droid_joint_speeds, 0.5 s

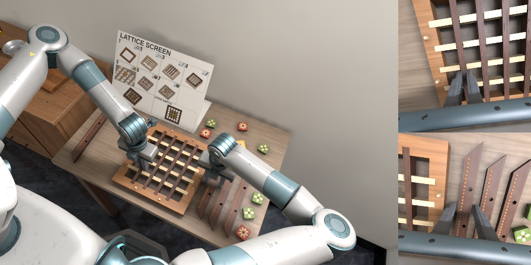R joints 72 51 -88 123 -106 87 -106, 484 -243 16, 0 0 -100, -2 -100 0, 43. L joints 94 16 -113 124 -100 70 -71, 421 22 30, 0 0 -100, -1 -100 0, 11. Torso joints 702. Base. Camera 99 -303 940, 51 18 -84, 42 -91 5

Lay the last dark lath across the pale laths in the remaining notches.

[-0.01, 0.00, 0.00, 0.00, 0.00, 0.00, 0.01, 0.97, 0.00, 0.01, 0.00, 0.00, 0.00, -0.01, -0.01, 0.80, 0.000, 0.000, 0.000, 0.000]
